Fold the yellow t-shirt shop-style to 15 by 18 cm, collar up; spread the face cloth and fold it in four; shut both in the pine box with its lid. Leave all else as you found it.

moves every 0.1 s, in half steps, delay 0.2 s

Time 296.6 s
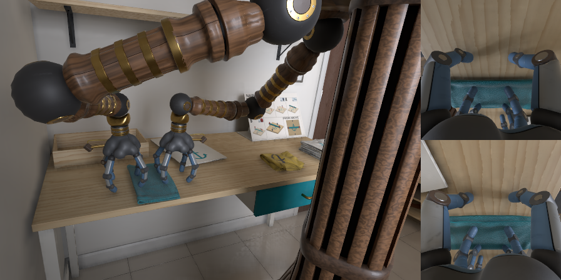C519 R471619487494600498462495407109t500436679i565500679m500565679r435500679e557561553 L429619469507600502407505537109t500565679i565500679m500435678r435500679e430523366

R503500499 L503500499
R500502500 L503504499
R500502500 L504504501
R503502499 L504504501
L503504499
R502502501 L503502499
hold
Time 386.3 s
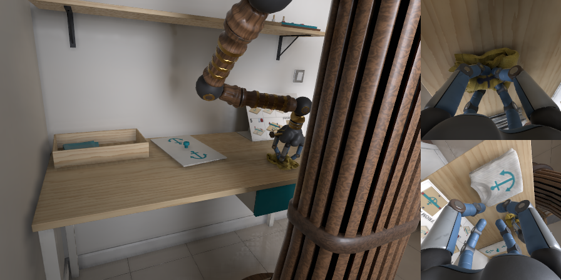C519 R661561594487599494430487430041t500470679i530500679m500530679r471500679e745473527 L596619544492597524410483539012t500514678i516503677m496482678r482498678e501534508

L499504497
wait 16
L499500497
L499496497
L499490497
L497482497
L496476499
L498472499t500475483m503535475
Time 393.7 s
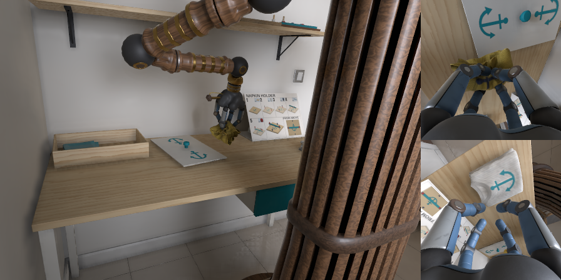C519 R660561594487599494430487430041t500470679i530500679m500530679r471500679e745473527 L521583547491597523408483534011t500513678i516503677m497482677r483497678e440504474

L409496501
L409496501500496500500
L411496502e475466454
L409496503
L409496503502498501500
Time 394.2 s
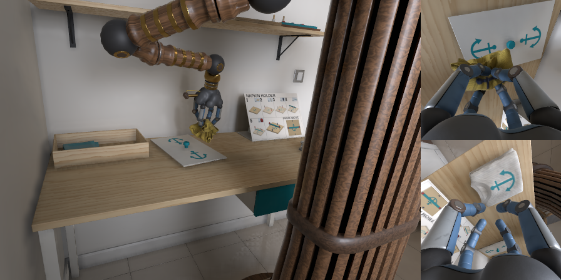C519 R660561594487599494430487430041t500470679i530500679m500530679r471500679e745474527 L496582547490597523407483533011t500513678i516503677m497482677r483497678e431496457

L411496504
L411496502500498500500
L409496501499496502500
L411496502
L412498504
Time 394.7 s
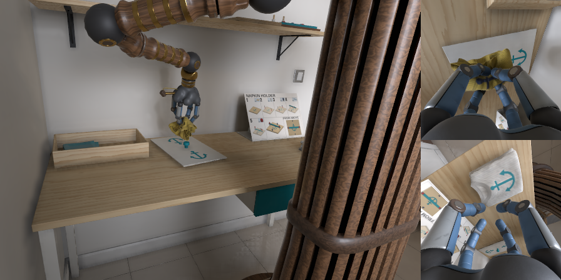C519 R660561594487599494430487430041t500470679i530500679m500530679r471500679e745474527 L471582548490597523406483531011t500513678i516503677m497482677r483497678e426488445

L412496504502498501500
L413496502
L413498502500498500500
L415498503500496500500
L415498503e497486497
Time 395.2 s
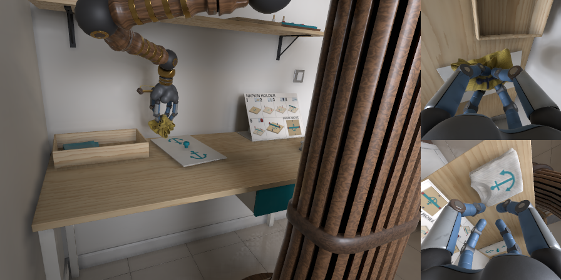C519 R660561594487599494430487430041t500470679i530500679m500530679r471500679e745473527 L446581549489597523406483529011t500513678i516503677m497482677r483497678e424484437

L417498504
L421498504501498503500
L428502502
L435510500
L442518501
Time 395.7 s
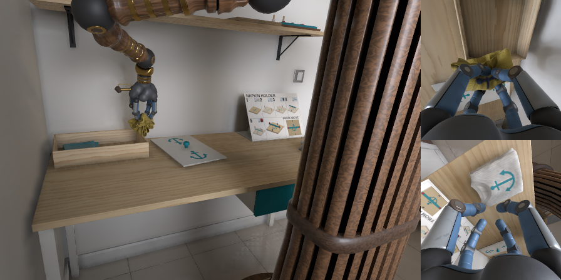C519 R660561594487599494430487430041t500470679i530500679m500530679r471500679e745473527 L423581551489597522405483527011t500513678i516503677m497482677r483497678e424481435

L447522503
L454524503
L459526501
L466522500e503512519
L472516500e502506516
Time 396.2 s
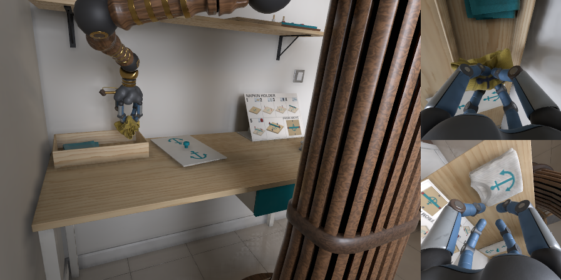C519 R660561594487599494430487430041t500470679i530500679m500530679r471500679e745473527 L407587552489597522405483527011t500513678i516503677m497482677r483497678e424485437

L478512500
L484510498
L488506497
L494502498
L498500499
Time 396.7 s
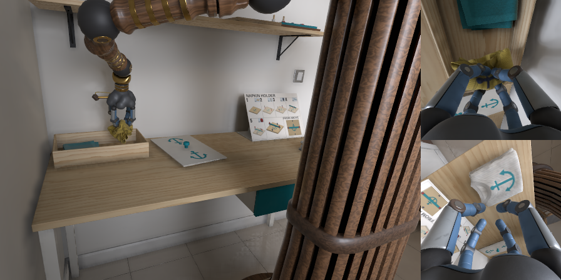C519 R660561594487599494430487430041t500470679i530500679m500530679r471500679e745473527 L400592552489597522405483527011t500513678i516503677m497482677r483497678e425487439

hold
hold
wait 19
L499498497
L497500497
L496502494
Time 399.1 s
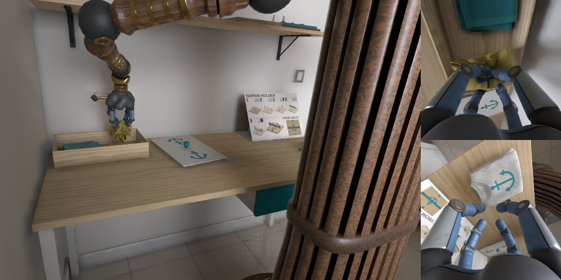C519 R660561594487599494430487430041t500470679i530500679m500530679r471500679e745473527 L399592552488597522405482527011t500513678i516503677m497482677r483497678e425487440

L496504494
L491508494
L490510494
L490510492
L488512491500500500500
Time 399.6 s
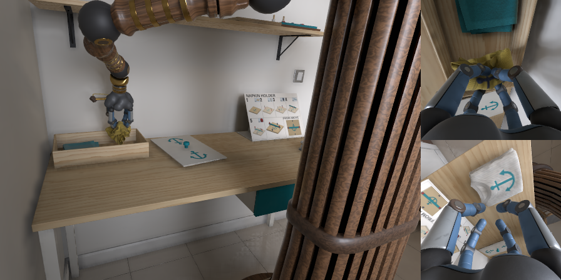C519 R660561594487599494430487430041t500470679i530500679m500530679r471500679e745473527 L397594552488597522405482527011t500513678i516503677m497482677r483497678e426488440

L490514494
L493516495
L497518497
L501518498
L501518498
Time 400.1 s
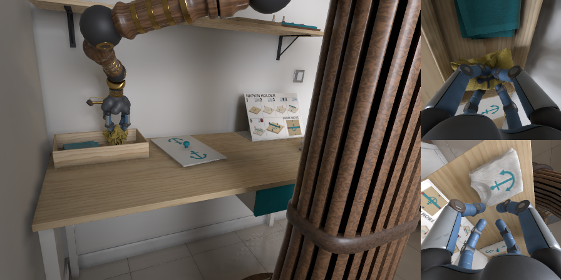C519 R660561594487599494430487430041t500470679i530500679m500530679r471500679e745473527 L394598550489597522405483527011t500513678i516503677m497482677r483497678e426491440

L499520497
L501520498
L503518499e503504514
L504514500e503504514
L508508501
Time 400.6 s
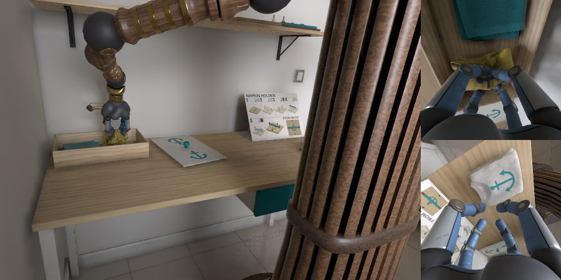C519 R660561594487599494430487430041t500470679i530500679m500530679r471500679e745473527 L394604550489597522405483527011t500513678i516503677m497482677r483497678e428495441

L517506505
L521504506
L521506506
L517504507
L517504507
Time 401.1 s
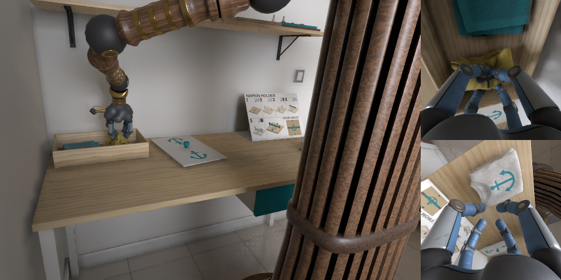C519 R660561594487599494430487430041t500470679i530500679m500530679r471500679e745473527 L397607551489597522405483527011t500513678i516503677m497482677r483497678e428496443

L516502504
L512502503
L508500501
L506500500
hold
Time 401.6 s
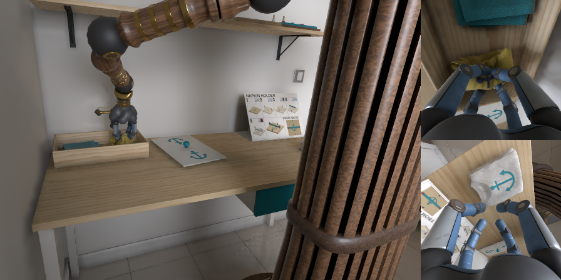C519 R660561594487599494430487430041t500470679i530500679m500530679r471500679e745473527 L401608553489597522405483527011t500513678i516503677m497482677r483497678e429497444

hold
hold
L503500499
L504500500
L506500500
L508502501501500498500
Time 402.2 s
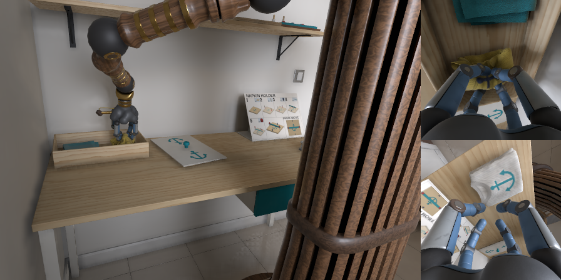C519 R660561594487599494430487430041t500470679i530500679m500530679r471500679e745473527 L402609554489597522405483527011t500513678i516503677m497482677r483497678e429497444

L506506500
L503506499
L497506497
L493506495
L491506494
